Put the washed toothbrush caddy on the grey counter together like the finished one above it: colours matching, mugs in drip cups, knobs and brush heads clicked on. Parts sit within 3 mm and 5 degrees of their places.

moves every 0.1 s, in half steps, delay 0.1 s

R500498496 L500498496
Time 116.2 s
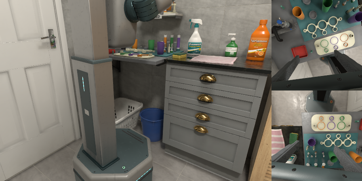C520 R540480594500600500430500571128e598425533 L478484624500600500571500429128e405434662

L501496497
L507492501501498502500
L520482508502496504500e520478495
L532470515504494504500e532460488
L547454523506492508500e544440480
L559442533509488509500e555424472
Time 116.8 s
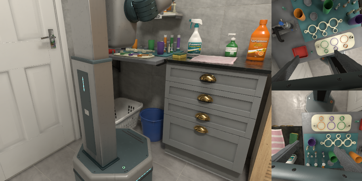C520 R540480594500600500430500571128e598425533 L481481625498600500572502431128e407431661

L568432542512482510500e564408459
L573422548516478510500e567398446
L572414555521474510500e570392434
L570406559524472508500e568390421
L562400561528470506500e563394412
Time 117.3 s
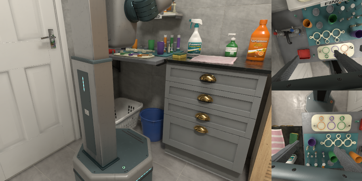C520 R540480594500600500430500571128e598425533 L494467635490599508580513441128e419413653

L552396559529470504500e557402409
R499498498 L540398554528470502500e549412411
L530404547525474501500e541426417
L521418537522478500500e532442430
L513438527517484498500e524458445
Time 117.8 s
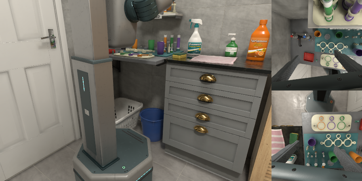C520 R540480594500600500430500571128e598425533 L504448646484596522589524461128e429394636

L505460515513490498500
L502478508
hold
hold
hold
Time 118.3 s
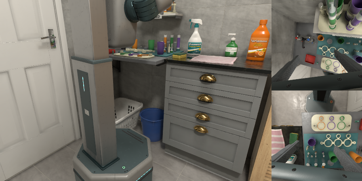C520 R540480594500600500430500571128e598425534 L505442649483595527591525468128e432389629

hold
hold
hold
L499498494
L498496492
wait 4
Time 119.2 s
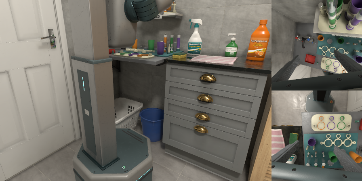C520 R540480594500600500430500571128e598425533 L505442649483595527591525468128e432389629

B498501501
B491506508
B478515518
B465523528
B456528535
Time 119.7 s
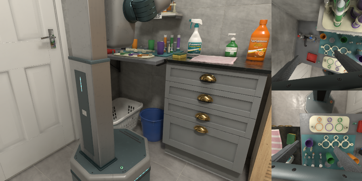C520 R528481595499600500426499568128e587425538 L491442649481595526592526472128e416388625

B453530538
B456529536
B464523529
B476515519
B490506509
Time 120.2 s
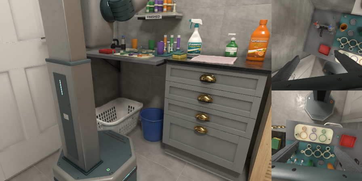C520 R492480596501600500419501559128e562425545 L449442645480595524595524483128e384389615

hold
hold
hold
hold
hold
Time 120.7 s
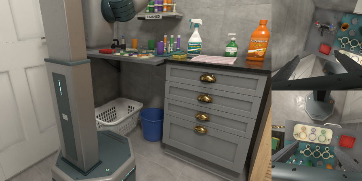C520 R493480597500600500419500558128e559425546 L449442645479595524595525483128e380389613

hold
hold
hold
hold
hold
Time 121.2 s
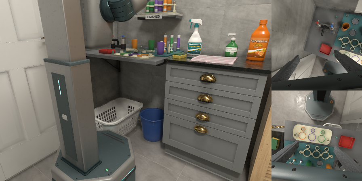C520 R492480597500600500419500558128e559425546 L449442645479595524595525483128e379389613

hold
R503504503498506501500
R508514512499514502500
R513526523495526506500
R518534532494536506500
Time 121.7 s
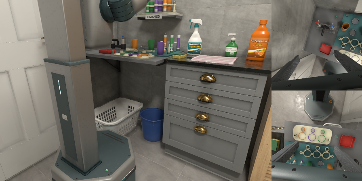C520 R493482598499600499422500563128e560427547 L448442645479595524595525483128e379389613

R522540539492542507500
R524544543492546509500
R524548545494548508500
R524548545495548510500
R525548547495548510500e511532509
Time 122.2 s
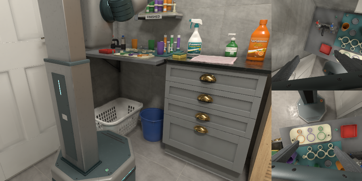C520 R497490606493600495443500582128e561432549 L448442645479595524595525483128e379389613

R525546547495548512500
R523546549497548511500
R523546547497548511500
R523546549499548511500
R523546549499548511500
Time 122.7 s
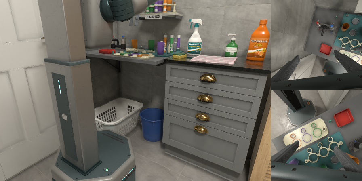C520 R502499616483598495472500596128e563438551 L448442645479595524595525483128e379389613

R526548551499548511500
R524546551500548513500
R524546551502550512500
R524546551502550512500
R524546551504548511500
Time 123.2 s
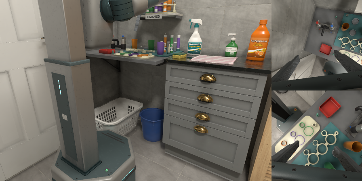C520 R506509627475597501506500600128e566446552 L448442645479595524595525483128e379389613

R527546553504548511500e511532501
R527546553504548511500
R527546553505550511500
R527546553505548511500
R527548554507548510500
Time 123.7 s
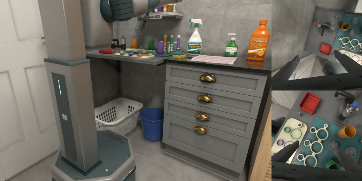C520 R511519637469594512538500592128e568452552 L448442645479595524595525483128e379389613

R526550557507548510500
R526550557509548510500
R526554557509548510500
R526556557509548510500
R523564560509548508500
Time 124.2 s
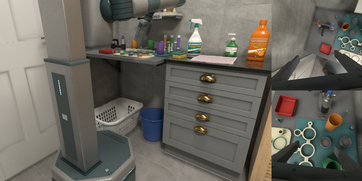C520 R517530650469591529568500573128e570460552 L448442645479595524595525483128e379389613

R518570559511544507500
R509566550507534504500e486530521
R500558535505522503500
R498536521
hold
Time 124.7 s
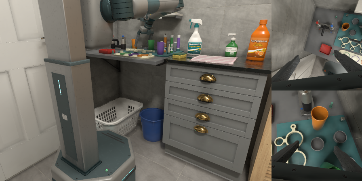C520 R519543660474589538583500556128e567465556 L448442645479595524595525483128e379389613

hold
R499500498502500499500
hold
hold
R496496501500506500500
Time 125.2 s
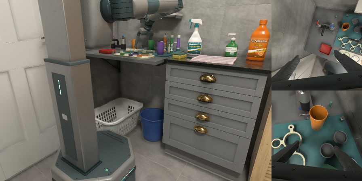C520 R519544660474588539583500556128e567466557 L448442645479595524595525483128e379389613

R491492505498514499500
R481488508495526497500
R476484510493536496500
R473484508493544496500
R475486506493548496500
